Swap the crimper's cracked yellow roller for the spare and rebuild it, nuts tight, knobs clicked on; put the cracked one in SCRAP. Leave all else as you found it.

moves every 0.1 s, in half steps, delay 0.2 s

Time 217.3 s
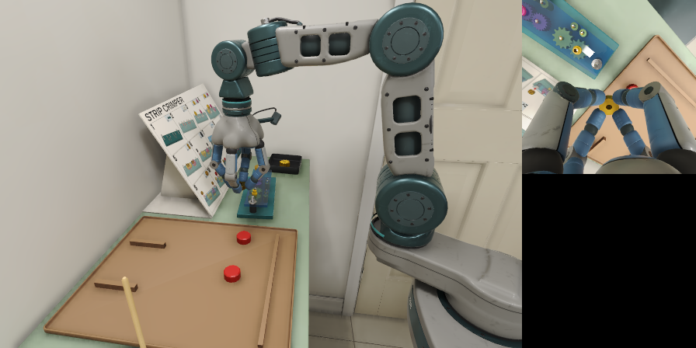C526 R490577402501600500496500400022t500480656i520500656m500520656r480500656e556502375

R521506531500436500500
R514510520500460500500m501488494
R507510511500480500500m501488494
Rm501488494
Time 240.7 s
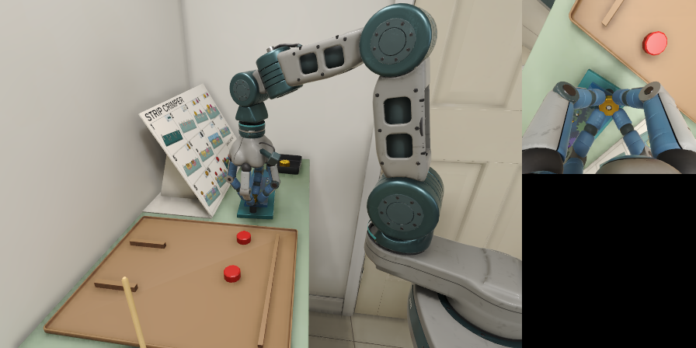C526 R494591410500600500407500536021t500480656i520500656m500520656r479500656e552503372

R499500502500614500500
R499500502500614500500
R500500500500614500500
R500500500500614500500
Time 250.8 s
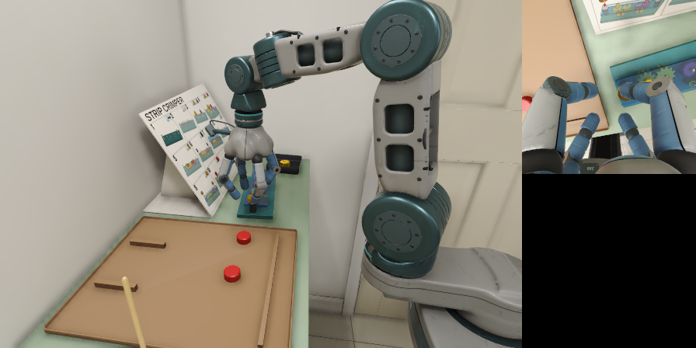C526 R493583401500600500588500548048t500466658i533500658m500533658r467500658e548502359

R491520450500392500500
R490530452500394500500
R491536457500404500500
R494536464498420499500
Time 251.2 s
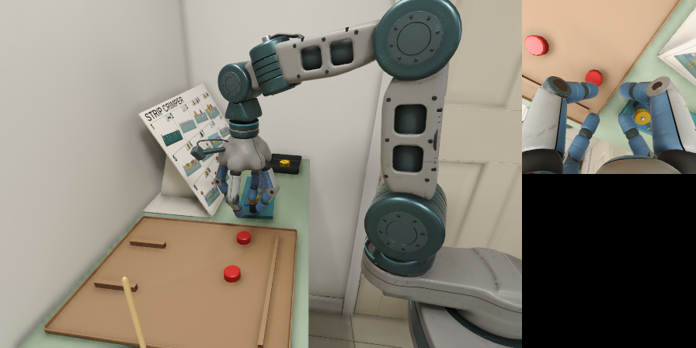C526 R491587389500600501518499598048t500466658i533500658m500533658r467500658e551501356

R497528475498444499500
R498516487499468502500
R500506496499488502500
R501502498
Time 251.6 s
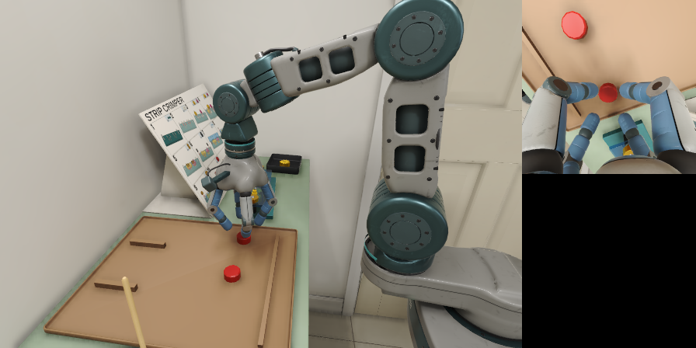C526 R490593384500600500474500596048t500466658i533500658m500533658r467500658e551501356

R500502500500500500500
R500500500
hold
R500502500
R500506500
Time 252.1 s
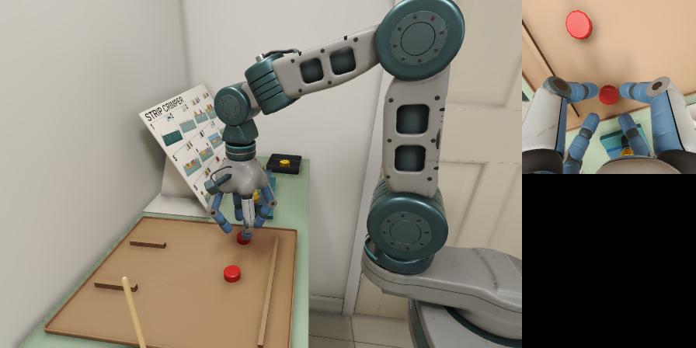C526 R490594384500600500472500596048t500466658i533500658m500533658r467500658e551501356

R501512498
R501518498
R500524500
R500526500
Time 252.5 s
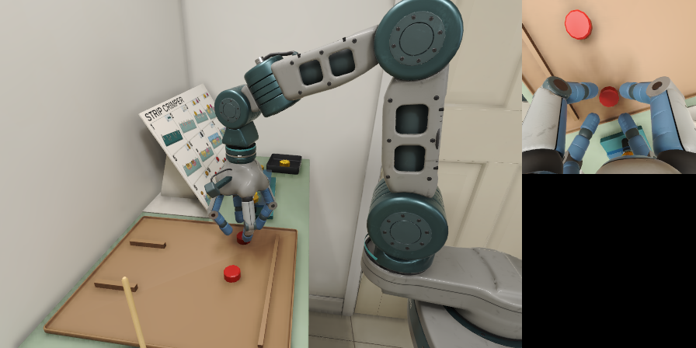C526 R490596383500600500472500596048t500466658i533500658m500533658r467500658e550501356

R500522500
R500514500500502500500
R502508501t500512500i487500500m500488500r512500500
R500502500500500500500
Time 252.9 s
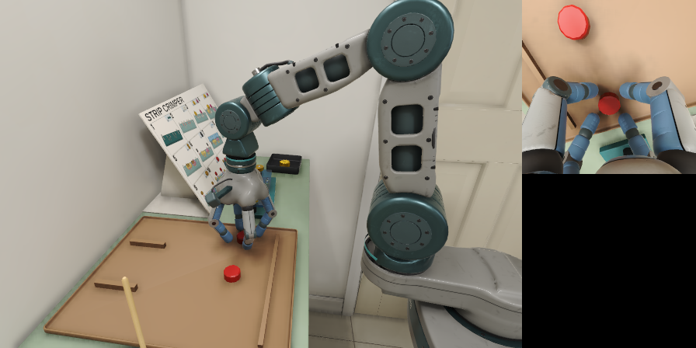C526 R490600383500600500473500596048t500466658i533500658m500533658r467500658e548502357

R500500500t500504499i497500499m500497499r503500499
Rt500507497i489500495m500490496r510500496
Rt500513493i479500489m500480490r520500490
Rt500520490i470500483m500470484r530500484
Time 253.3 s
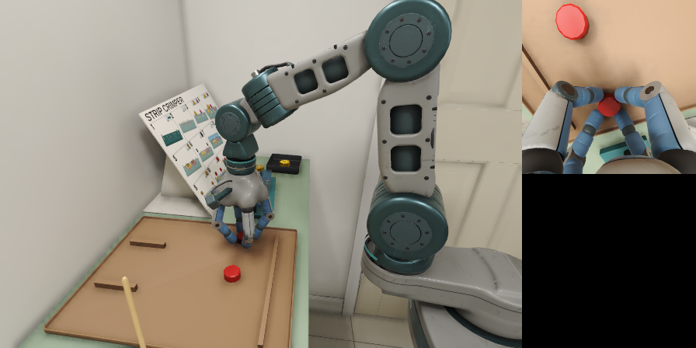C526 R490601383500600500473500596031t500475657i525500658m500526657r475500657e548502357

Ri471500484
hold
hold
R500494500
R499486502
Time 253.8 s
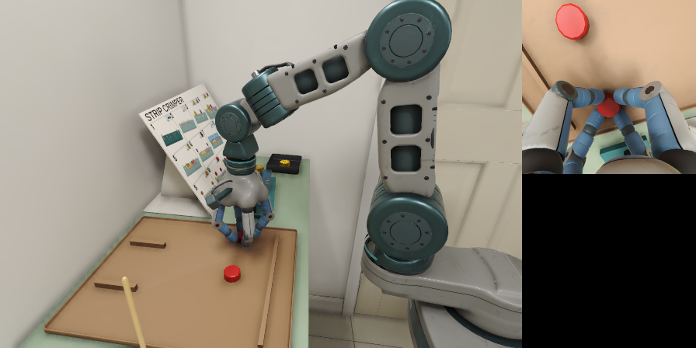C526 R490601383500600500473500596025t500478656i522500656m500522656r478500656e548502357

R501472503500498500500
R502458508500492500500
R503446525500476500500
R505440545498458499500
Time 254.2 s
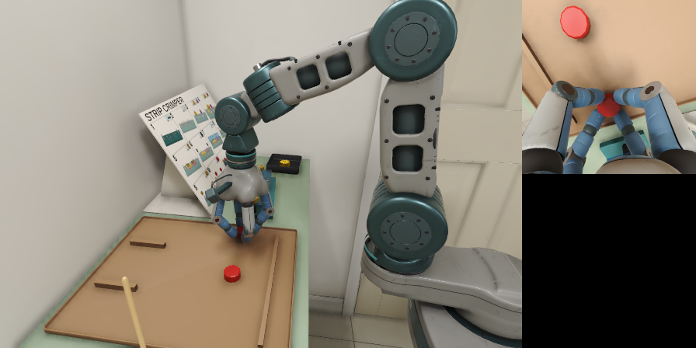C526 R490597384500600500472500596025t500478656i522500656m500522656r478500656e549502357

R508440571498436499500
R509442588500418500500
R510448598500408500500
R512458603500404500500
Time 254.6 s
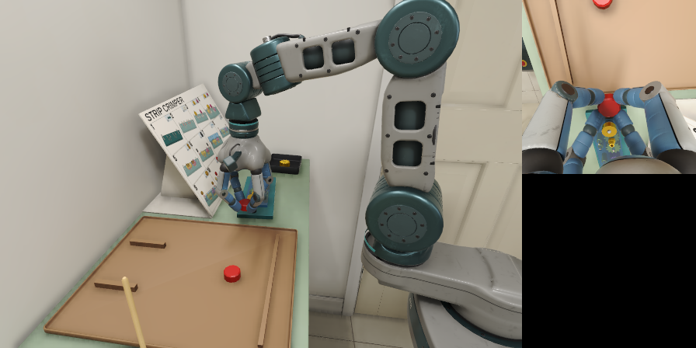C526 R491584395500600500439500579025t500478656i522500656m500522656r478500656e553501361

R512472606500400500500
R513484609500398500500
R514492612500398500500
R513498609500398500500
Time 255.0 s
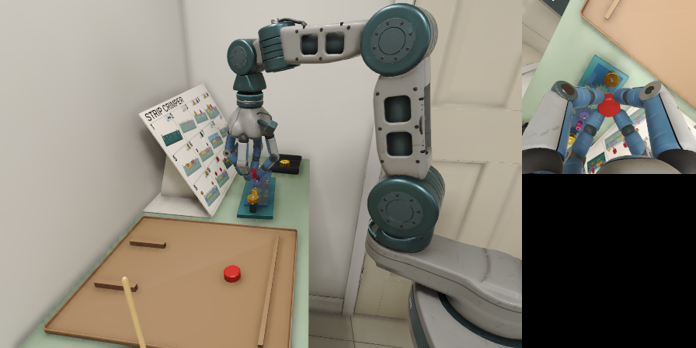C526 R494576420500600499401500510025t500478656i522500656m500522656r478500656e552503378

R512504599502408501500
R510508583502422501500
R506510555502446501500
R503512530502470501500
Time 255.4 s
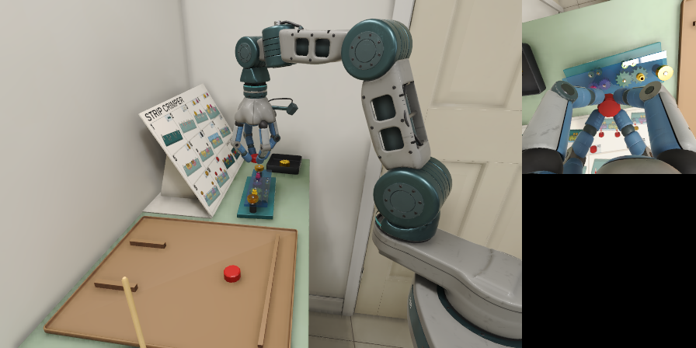C526 R497576441500600499416500446025t500478656i522500656m500522656r478500656e550508393

R500508512502488501500
R499502502
R500500500
hold
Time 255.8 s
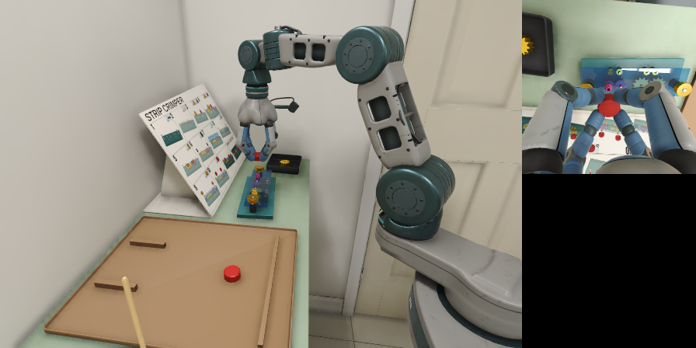C526 R497578445500600500424500435025t500478656i522500656m500522656r478500656e550509396

hold
R500502500
R500508500
R500516500
R502526501
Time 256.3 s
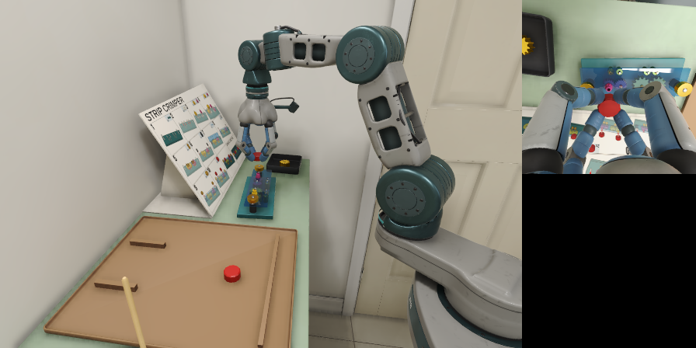C526 R497578445500600500424500435025t500478656i522500656m500522656r478500656e550509396

R503534499
R500536500
R500534500
R500530500
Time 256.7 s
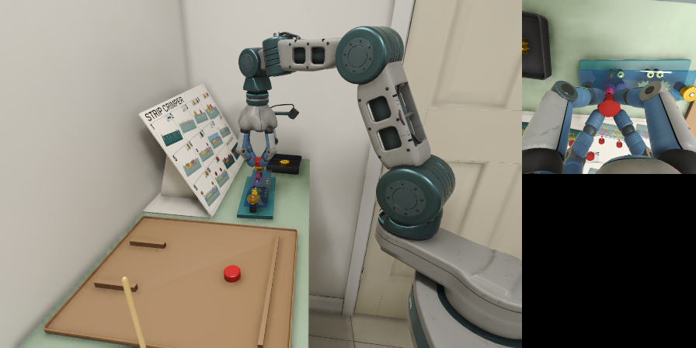C526 R497583445500600500424500435025t500478656i522500656m500522656r478500656e550509396

R500520500
R500510500
R500504500
hold
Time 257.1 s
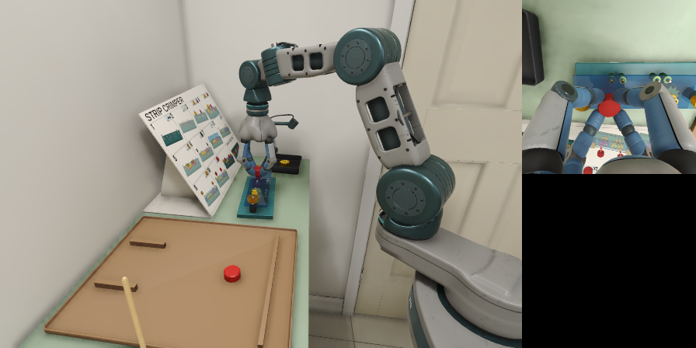C526 R497589445500600500424500435025t500478656i522500656m500522656r478500656e549510397

Rt500517492r528500484
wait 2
R500504500
R500510500
R500514500
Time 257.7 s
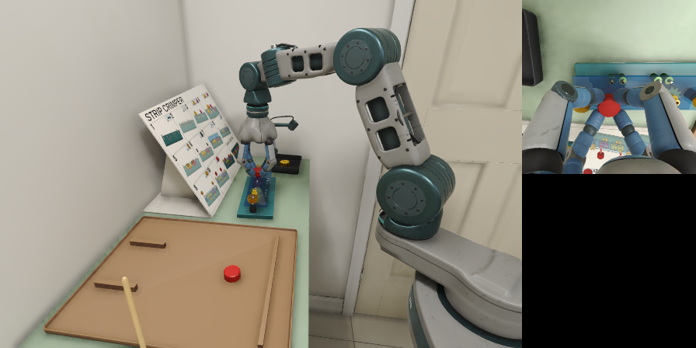C526 R497590445500600500424500435025t500478656i522500656m500522656r478500656e549510397

R501514498
R501518498
R500520500
R500520500
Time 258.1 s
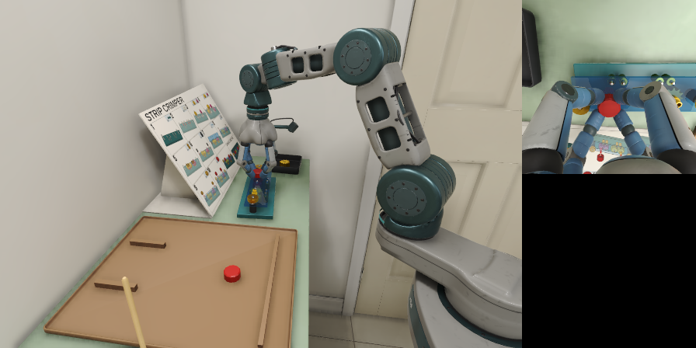C526 R497591445500600500424500435025t500478656i522500656m500522656r478500656e549510397

hold
R500510500
R500504500
R500500500
R500496500
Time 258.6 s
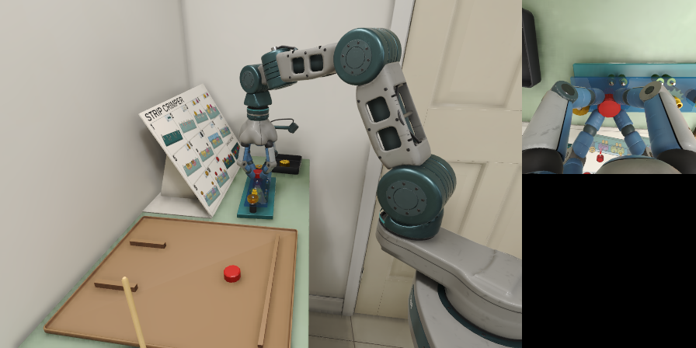C526 R497591445500600500424500435025t500478656i522500656m500522656r478500656e549510397

R500494500
hold
hold
R500498500
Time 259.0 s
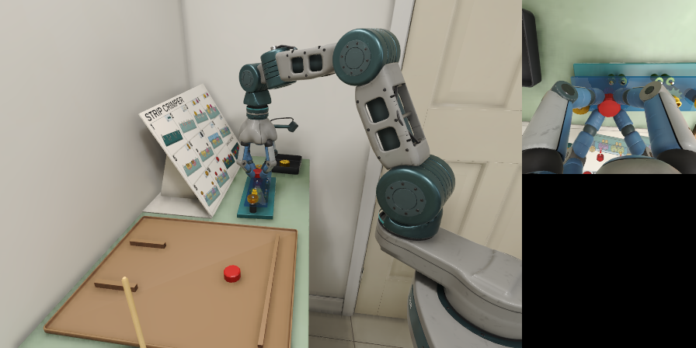C526 R497591445500600500424500435025t500478656i522500657m500522656r478500656e549510397

R500500500500502500500t500513493i478500488m500479489r521500489
R500502500500500500500t500505498i492500497m500493497r507500497
Rt500499500i501500500m500501500r499500500
Rt500497500i503500500m500503500r497500500
Rt500495500i505500500m500505500r495500500
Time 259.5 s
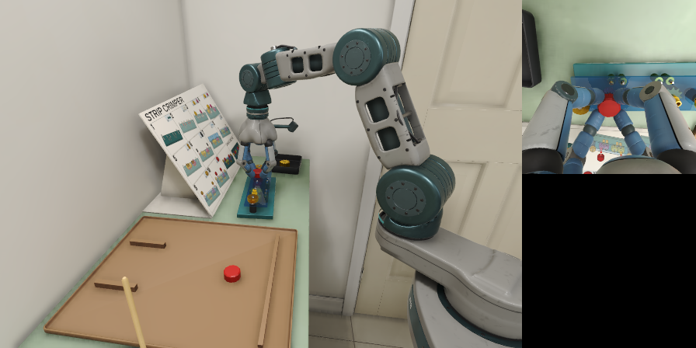C526 R497591445500600500424500435027t500478656i523500657m500523657r477500656e549510397

Rt500490500i511500500m500510500r490500500
Rt500491501
Ri506500500m500505501r494500501
R500498500t500498501
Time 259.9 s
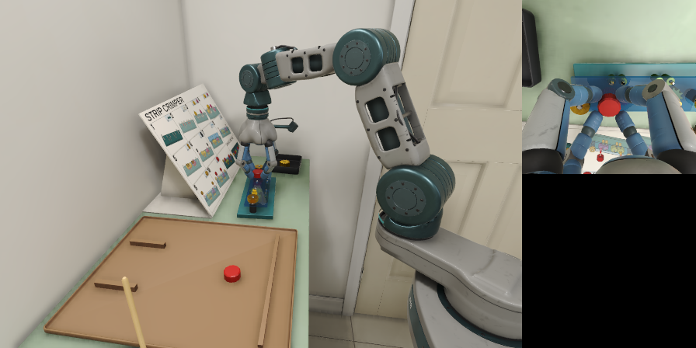C526 R497591445500600500424500435037t500472656i528500657m500528657r472500657e549510397

R500492500
R500482500
R500470500
R500462496
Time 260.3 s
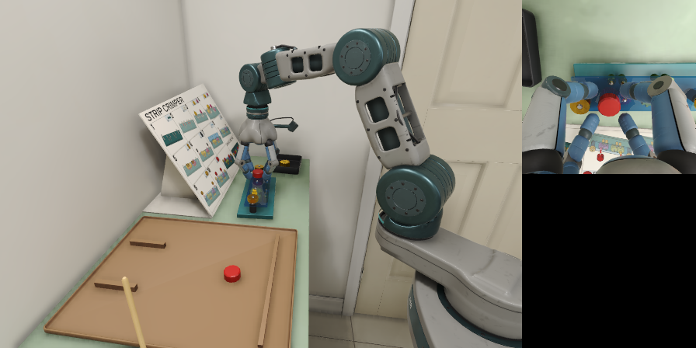C526 R497590445500600500424500435049t500466657i534500657m500534658r466500658e549510397

R499464486
R496470472m500501500
R493482446
R490492424
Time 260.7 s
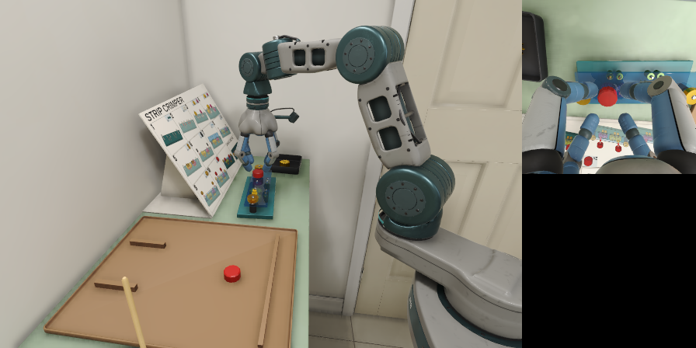C526 R497584444500600500424500436049t500466658i534500657m500533658r466500658e550509396

R488498406
R487500396
R486500393
R484500392
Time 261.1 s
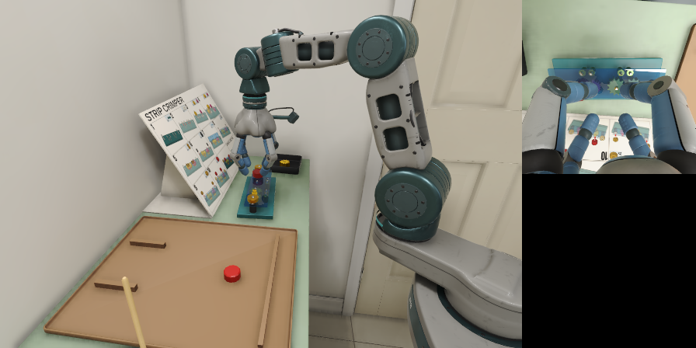C526 R495581429500600500424500435049t500466658i534500657m500534658r466500658e552505386

R486500393e517492457
R486500393
R488500394
R486504393
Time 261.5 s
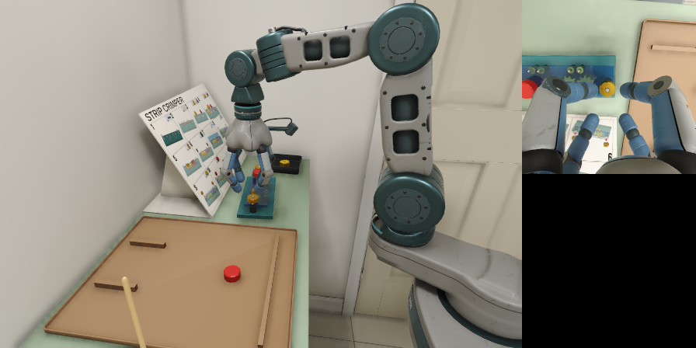C526 R492581403500600500424500436049t500466658i534500657m500534658r466500658e557502373

R485512395
R486522397
R487534398
R487538403
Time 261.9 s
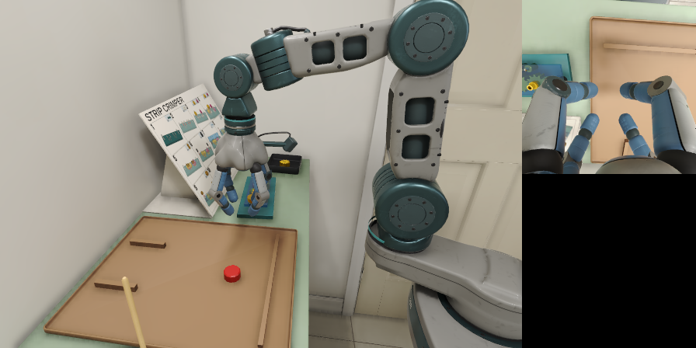C526 R489582384500600500424500436049t500466658i534500657m500534658r466500658e558501366

R490538414
R492534429
R495524455
R497512475
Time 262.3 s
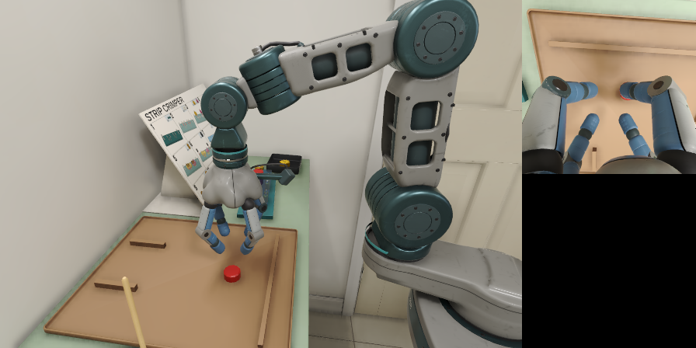C526 R487590363500600500424500436049t500466658i534500657m500534658r466500658e555501360

hold
hold
hold
R499504502
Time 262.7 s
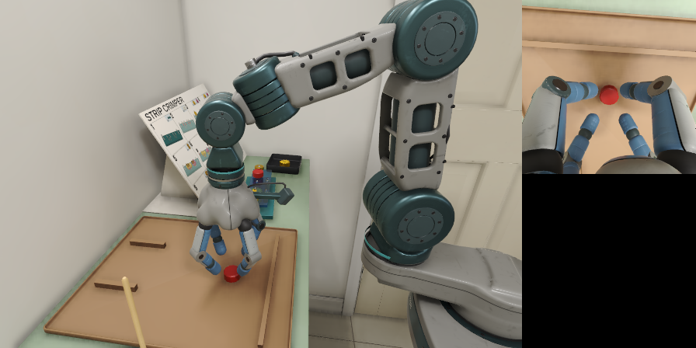C526 R486593356500600500424500436049t500466658i534500657m500534658r466500658e553501357

R500510500
R500518500
R500522500
R500526500
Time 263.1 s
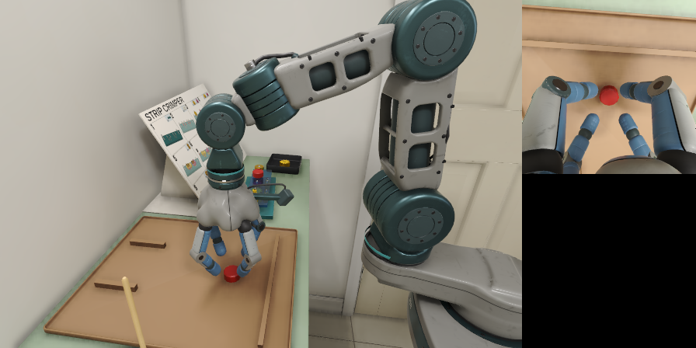C526 R486594356500600500424500435049t500466658i534500657m500534658r466500658e552501357

R502526501
R502518501
R500510500502502501500t500506500i495500500m500494500r506500500
R500506500t500512500i489500500m500487500r512500500
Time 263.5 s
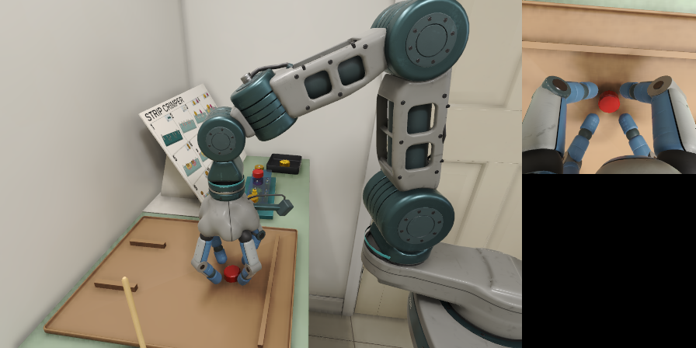C526 R486600356500600500424500435049t500466658i534500657m500534658r466500658e550502357

R500502500500498500500t500512500i489500500r512500500
R500500500t500502499i498500499m500496499r503500499
Rt500508496i489500495m500488494r512500494
Rt500515492i479500489m500477487r522500488
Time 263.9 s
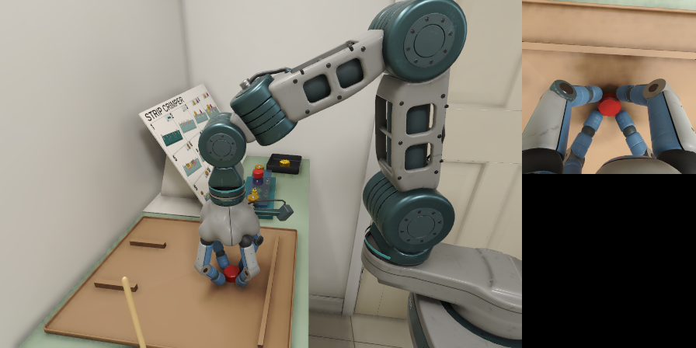C526 R486601356500600500424500436030t500476658i526500657m500525658r475500658e549502357

Rt500520490i472500485m500471483r529500484
Rt500518491m500472484r527500485
hold
hold
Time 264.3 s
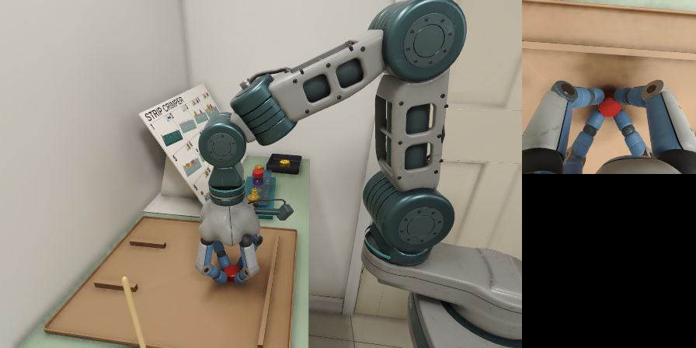C526 R486601356500600500424500435026t500478656i523500656m500523656r478500656e549502357

R500494500
R500484500
R501470503
R502456508
R504444528
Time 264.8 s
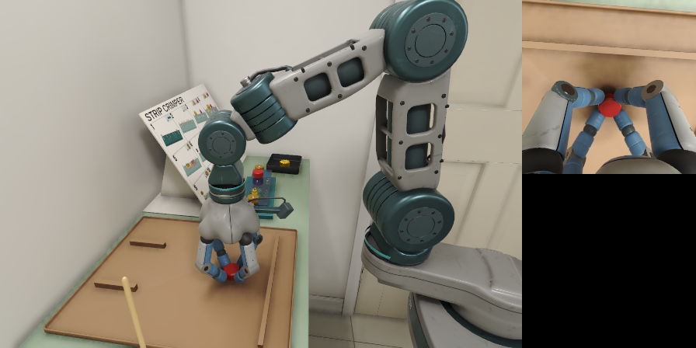C526 R486600356500600500424500435026t500478656i523500656m500523656r478500656e550502357

R506438551
R511438575
R513442590
R514450600
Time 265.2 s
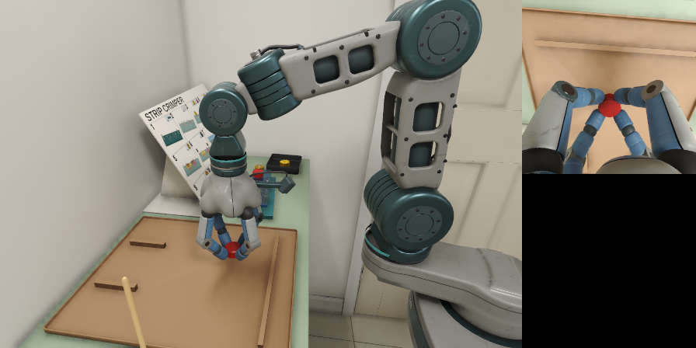C526 R487587364500600500424500435026t500478656i523500656m500523656r478500656e557501361

R515460605
R516474611
R515486613
R515494613
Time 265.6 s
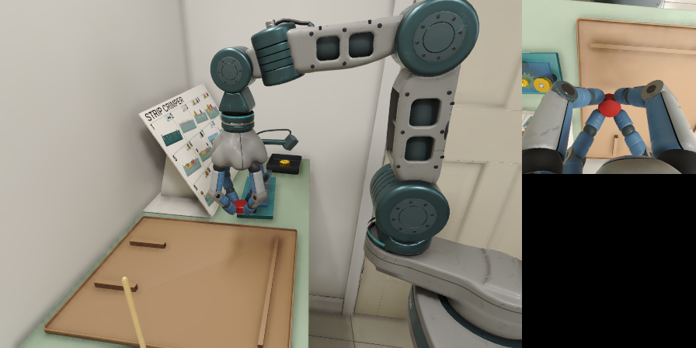C526 R490577386500600500424500435026t500478656i523500656m500523656r478500656e559501368

R516498611
R515502601
R513506586
R507510558
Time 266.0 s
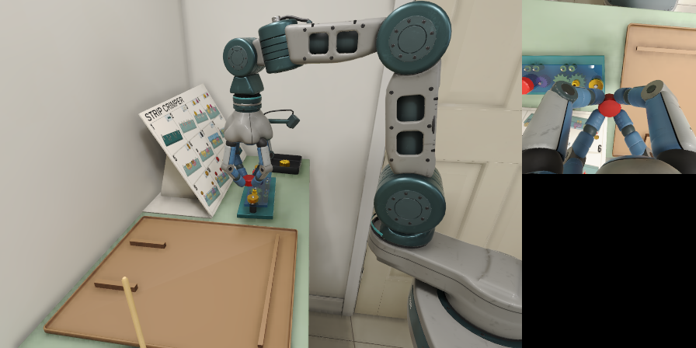C526 R494576409500600499424500435026t500478656i523500656m500523656r478500656e556502377

R503512533
R502508513
hold
hold
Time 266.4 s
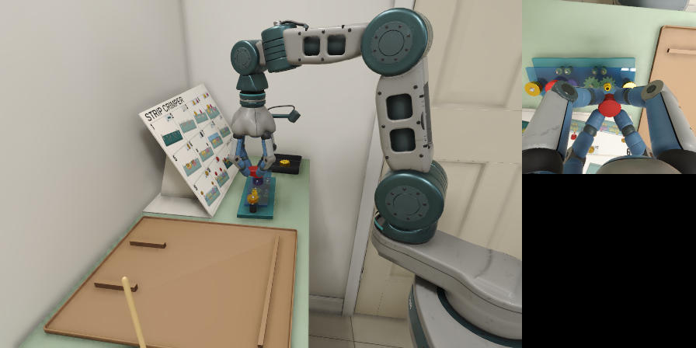C526 R495578420500600500424500435026t500478656i523500656m500523656r478500656e555503382

hold
R500500500
R500502500
R500506500i473501485r526501486
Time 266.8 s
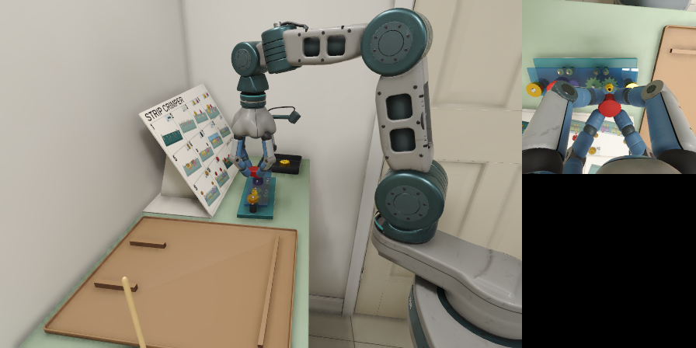C526 R495578420500600500424500435026t500478656i523500656m500523656r478500656e555503382

R500512500
R501520498
R501528498
R502536501
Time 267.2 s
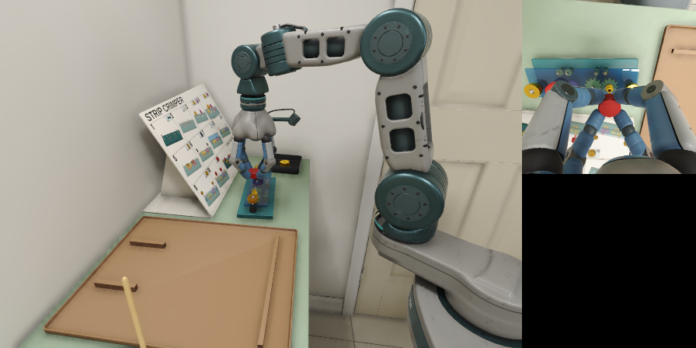C526 R495580420500600500424500435026t500478656i523500656m500523656r478500656e555503382

R502536501
R500532500
R500524500
R500516500
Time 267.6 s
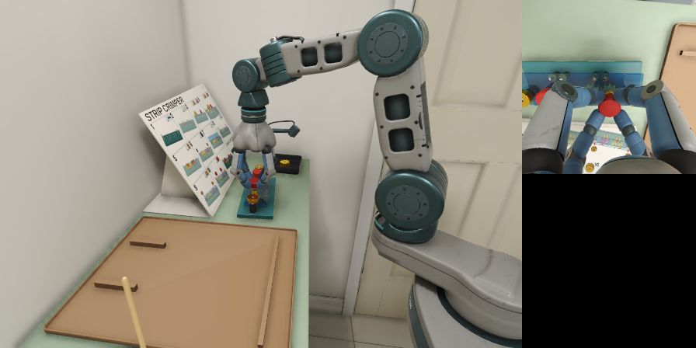C526 R495588420500600500424500435026t500478656i523500656m500523656r478500656e554504383

R500508500
hold
Ri473501485m501472485r526501486
Ri473501485m501472485r526501486
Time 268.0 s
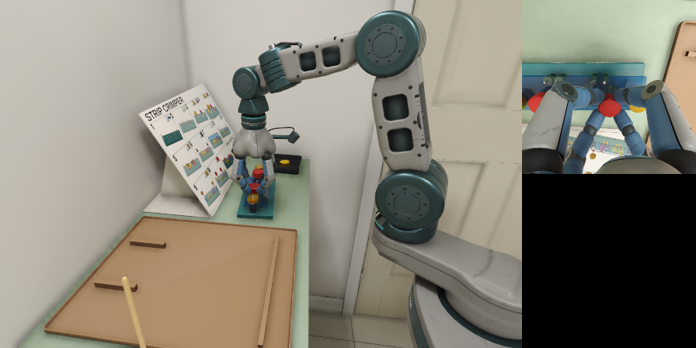C526 R495590420500600500424500435026t500478656i523500656m500523656r478500656e553504383

Ri473501485m501472485r526501486
R500500500i473501485r526501486
R500506500i473501485m501472484r526501485
R500510500i473501485m501472484r526501485
R500512500i473501485m501472484r526501485
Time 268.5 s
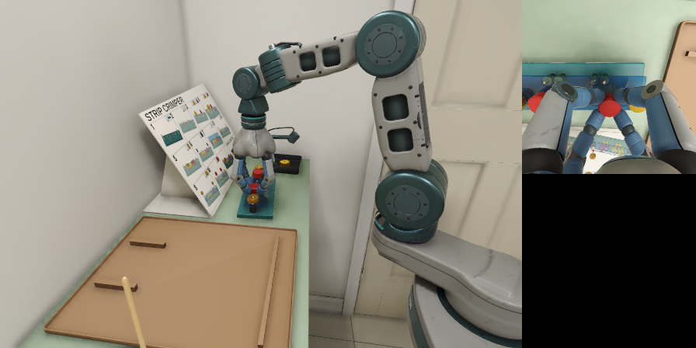C526 R495590420500600500424500435026t500478656i523500656m500523657r478500656e553504383

R500514500i473501485m501472484r526501485
R500518500i473501485m501472484r526502485
R500520500i473502485r526502486
R500520500i473502485r526502486
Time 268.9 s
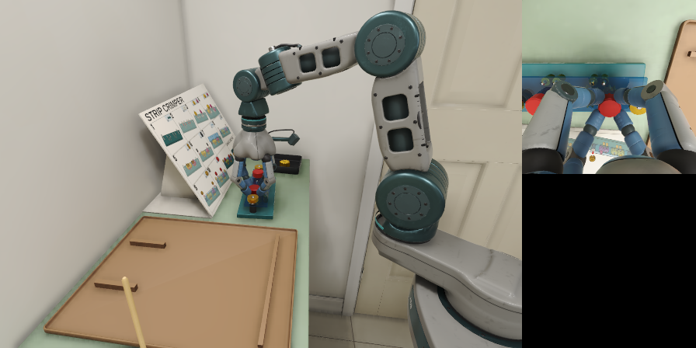C526 R495591420500600500424500435025t500478656i523500656m500523657r478500656e553504383

hold
R500512500
R500504500
R500500500
R500496500i474500486r527500485
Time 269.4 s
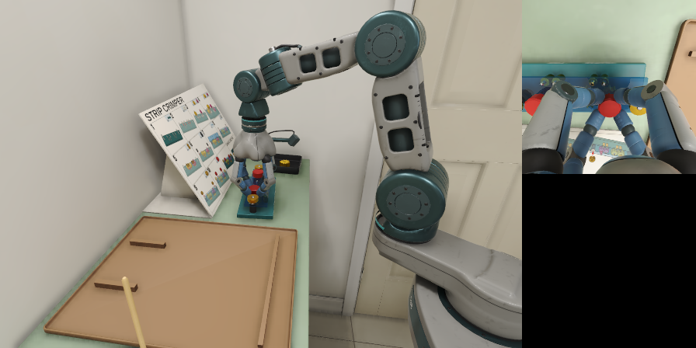C526 R495592420500600500424500435025t500478656i523500656m500523656r478500656e553504383

R500496500
R500496500
hold
hold
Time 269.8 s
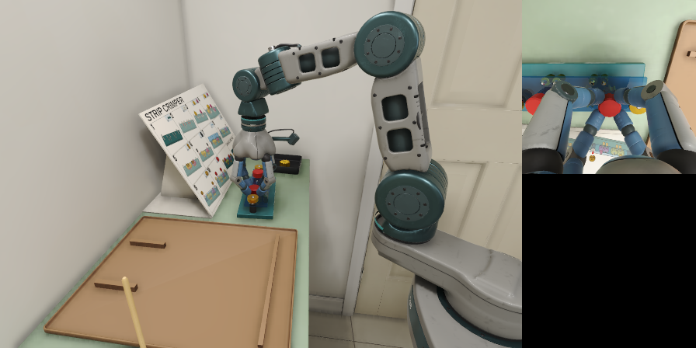C526 R495591420500600500424500435025t500478656i523500656m500523657r478500656e553504383

R500500500500502500500
R500502500t500513494i479500490m500479489r520500489
Rt500504498i493500497m500492497r507500497
Rt500499500i501500500m500501500r499500500
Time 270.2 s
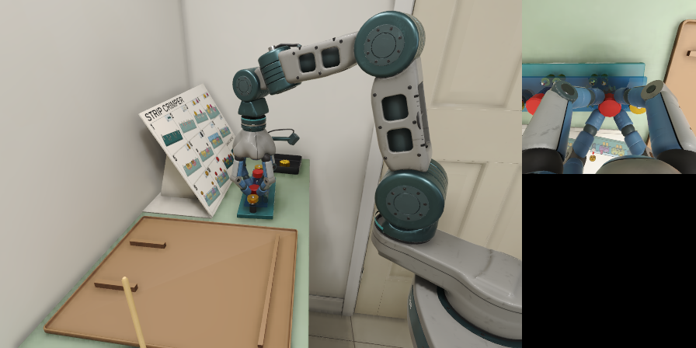C526 R495591420500600500423500436026t500478656i523500656m500523657r478500656e553504383

R500500500500498500500t500497500i503500500m500503500r497500500
Rt500495500i505500500m500505500r495500500
Rt500490500i510500500m500510500r489500500
Rt500491501i509500501
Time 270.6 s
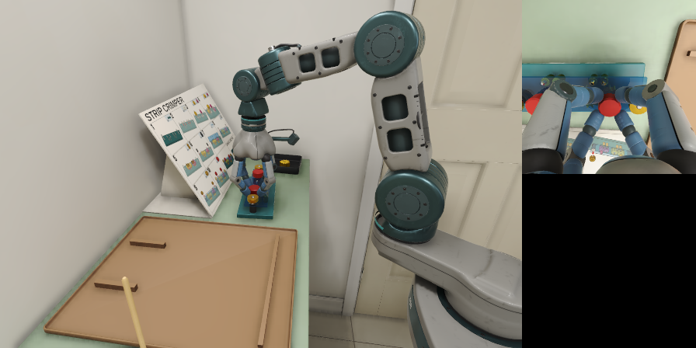C526 R495591420500600500424500435032t500475656i526500656m500526657r475500656e553504383

Ri505500501m500506500r493500501
R500498500i502500501
R500494500
R500486500
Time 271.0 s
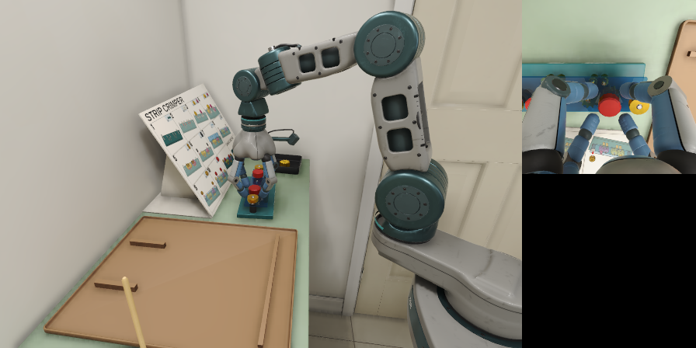C526 R495591420500600500424500435049t500466657i534500657m500534657r466500657e553504383

R502470501
R504456500t500491500i509500500m500509500r492500500
R511448505t500479500i521500500m500521500r480500500
R525442508t500469500i531500500m500531500r469500500
